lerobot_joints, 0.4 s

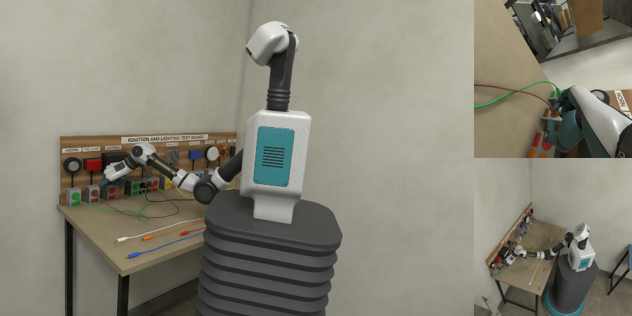R joints 35 6 83 20 -72 -62, 649 -254 81, 39 -31 -86, 62 79 -1, 10, tips 18 29 106, 18 65 108, 6 44 74, -10 41 66, -21 39 59. Torso joints 339. Base. Camera -4 869 555, 12 -97 -22, -98 -15 12
{"j1.pos": 35.0, "j2.pos": 5.9, "j3.pos": 83.2, "j4.pos": 19.6, "j5.pos": -71.6, "j6.pos": -62.2, "grip.pos": 10, "thumb_x.pos": 17.8, "thumb_y.pos": 29.5, "thumb_z.pos": 106.4, "index_x.pos": 17.5, "index_y.pos": 64.7, "index_z.pos": 107.6, "middle_x.pos": 6.5, "middle_y.pos": 43.9, "middle_z.pos": 73.8, "ring_x.pos": -10.2, "ring_y.pos": 40.7, "ring_z.pos": 66.3, "little_x.pos": -21.3, "little_y.pos": 38.8, "little_z.pos": 59.5, "t1.pos": 339.1, "forward.pos": 0.0, "left.pos": 0.0, "turn_left.pos": 0.0}

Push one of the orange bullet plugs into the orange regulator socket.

{"j1.pos": 34.6, "j2.pos": 6.1, "j3.pos": 84.0, "j4.pos": 19.9, "j5.pos": -71.8, "j6.pos": -62.0, "grip.pos": 10, "thumb_x.pos": 17.5, "thumb_y.pos": 28.7, "thumb_z.pos": 106.7, "index_x.pos": 17.3, "index_y.pos": 64.6, "index_z.pos": 107.7, "middle_x.pos": 6.5, "middle_y.pos": 43.6, "middle_z.pos": 73.6, "ring_x.pos": -10.3, "ring_y.pos": 40.7, "ring_z.pos": 66.5, "little_x.pos": -21.0, "little_y.pos": 38.8, "little_z.pos": 59.5, "t1.pos": 339.1, "forward.pos": -37.3, "left.pos": -28.9, "turn_left.pos": -2.5}
